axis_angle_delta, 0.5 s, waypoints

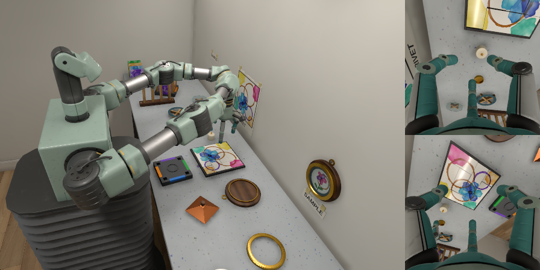R 574 126 190, 0 0 -100, -100 -7 0, 99, tips 0 -58 147, 50 29 146, -50 29 147. L 645 327 139, 0 0 -100, -75 -66 0, 62, tips 0 39 147, 34 -20 147, -34 -20 147. Base. Camera 141 -753 876, 29 76 -59, 95 -32 6

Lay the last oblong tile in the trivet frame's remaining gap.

right position: -0.1 -0.2 0.0; gripper: 10.0; thumb: 0.0 0.0 -0.1; index: 0.0 0.0 0.0; middle: -0.1 0.1 0.0
left position: 0.0 0.0 -0.1; gripper: 6.2; thumb: 0.0 0.0 0.0; index: 0.0 -0.1 0.0; middle: 0.1 0.0 0.0
base: 0.0 0.0 0.0
